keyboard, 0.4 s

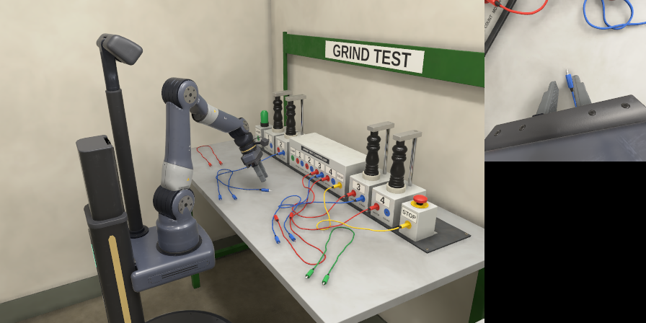R 54 669 1514, 41 90 -10, -24 0 -97, 28. Base. Camera 1581, -2 37 93, 100 5 0

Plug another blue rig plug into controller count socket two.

> f7 s3
